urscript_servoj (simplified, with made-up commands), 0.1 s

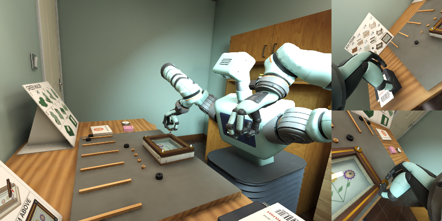R joints 145 51 -101 122 -118 128 -64, 445 -123 901, 0 0 -100, 32 -95 0, 8, tips 15 24 91, 15 51 92, 5 38 54. L joints 148 106 -91 132 -115 99 -153, 462 271 1004, 0 0 -100, -100 0 0, 18, tips 14 -18 90, 14 -60 92, 6 -36 62. Torso joints 86. Base. Camera 783 514 1131, -43 -88 -19, -90 43 5
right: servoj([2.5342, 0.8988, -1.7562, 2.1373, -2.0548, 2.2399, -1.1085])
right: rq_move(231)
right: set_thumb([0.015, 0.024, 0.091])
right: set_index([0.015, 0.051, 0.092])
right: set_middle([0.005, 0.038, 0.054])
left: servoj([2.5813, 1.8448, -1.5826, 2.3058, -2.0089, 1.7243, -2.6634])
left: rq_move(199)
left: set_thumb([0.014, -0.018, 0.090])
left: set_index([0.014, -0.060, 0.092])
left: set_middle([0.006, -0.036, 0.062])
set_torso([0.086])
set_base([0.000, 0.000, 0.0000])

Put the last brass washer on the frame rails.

right: servoj([2.5285, 0.8995, -1.7571, 2.1416, -2.0578, 2.2361, -1.1020])
right: rq_move(255)
right: set_thumb([0.015, 0.028, 0.089])
right: set_index([0.015, 0.048, 0.090])
left: servoj([2.5817, 1.8414, -1.5820, 2.3052, -2.0093, 1.7262, -2.6606])
left: set_thumb([0.014, -0.018, 0.091])
set_base([0.000, 0.000, -0.0003])
